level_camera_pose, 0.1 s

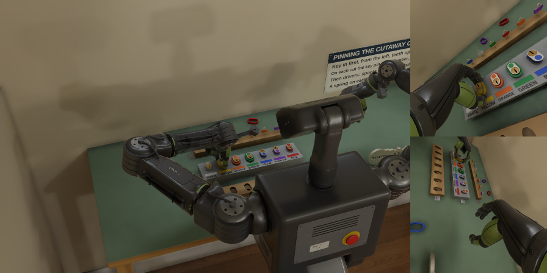R 450 1044 1383, 0 100 0, -95 0 32, 50, tips 15 14 124, 24 79 125, 6 79 125, -10 40 66, -22 39 59. L 16 1151 1295, 3 100 -2, 29 -3 -96, 35, tips 15 -22 124, 24 -71 126, 6 -73 125, -10 -43 56, -22 -42 51. Base. Camera 1998, -2 63 78, 100 4 0
R613761596500600500405500532050t500500500i500500500m500500500r500500500l500500500 L504788574503600498529497404035t500500500i500500500m500500500r500500500l500500500 B500500500

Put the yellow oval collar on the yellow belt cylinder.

Rr500500499 Lt500502500i500499500m500499500
